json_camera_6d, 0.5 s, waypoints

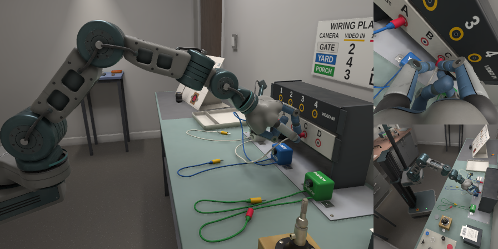R 294 31 712, 80 51 32, 16 33 -93, 13, tips 0 -15 158, 19 0 157, 0 17 158, 24 0 98. Base. Camera 393, -3 -94 -34
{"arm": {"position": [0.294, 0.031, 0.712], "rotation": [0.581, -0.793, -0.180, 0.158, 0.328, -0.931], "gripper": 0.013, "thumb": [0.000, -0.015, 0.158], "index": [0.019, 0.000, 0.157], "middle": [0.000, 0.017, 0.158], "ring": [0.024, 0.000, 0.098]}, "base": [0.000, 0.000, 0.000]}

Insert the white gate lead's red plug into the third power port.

{"arm": {"position": [0.294, 0.031, 0.712], "rotation": [0.581, -0.793, -0.181, 0.158, 0.328, -0.931], "gripper": 0.000, "thumb": [0.000, -0.003, 0.154], "index": [0.024, 0.000, 0.158], "middle": [0.000, -0.002, 0.152], "ring": [0.024, 0.000, 0.098]}, "base": [0.000, 0.000, 0.000]}
